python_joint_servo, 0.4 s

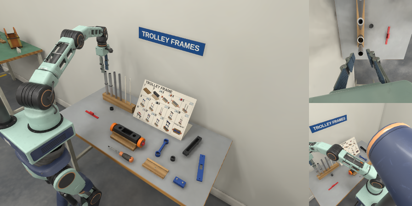R joints -22 63 2 42 -2 75 99, 661 264 292, 0 0 -100, -97 -26 0, 45. Torso joints 435. Base. Camera -261 -759 974, 69 41 -60, 55 -83 6
arm.servo_j([-0.381, 1.091, 0.042, 0.733, -0.037, 1.314, 1.720])
arm.gripper.move(0.045)
torso.move(0.435)
base.move(0.000, 0.000, 0.000)

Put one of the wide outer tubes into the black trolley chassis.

arm.servo_j([-0.382, 1.117, 0.039, 0.757, -0.035, 1.267, 1.720])
